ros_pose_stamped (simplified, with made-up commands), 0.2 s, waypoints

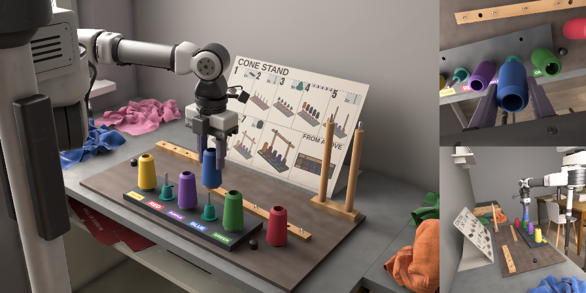R 609 -19 180, 1 0 -100, -1 -100 0, 39. Base. Camera -161 -653 687, 71 56 -43, 63 -78 1
pose: {position: {x: 0.6087, y: -0.0193, z: 0.1799}, orientation: {x: 1.000, y: -0.006, z: 0.005, w: 0.000}}
gripper: {position: 0.0391}
base: {forward: 0.0000, left: 0.0000, turn_left: 0.000}

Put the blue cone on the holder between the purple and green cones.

pose: {position: {x: 0.6036, y: -0.0186, z: 0.1754}, orientation: {x: 1.000, y: -0.006, z: 0.002, w: 0.000}}
gripper: {position: 0.0356}
